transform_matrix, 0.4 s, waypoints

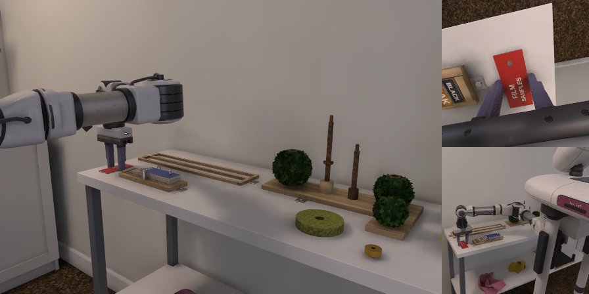R 724 292 792, -1 0 -100, -1 100 0, 41. Base. Camera 46 -623 1105, 78 59 -23, 61 -80 0
matrix: -1.000 -0.008 -0.008 0.724 -0.008 1.000 -0.004 0.292 0.008 -0.004 -1.000 0.792; gripper: 0.041
base: 0.000 0.000 0.000

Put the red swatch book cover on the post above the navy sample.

matrix: -0.997 0.082 -0.008 0.724 0.082 0.997 -0.003 0.288 0.008 -0.004 -1.000 0.818; gripper: 0.032
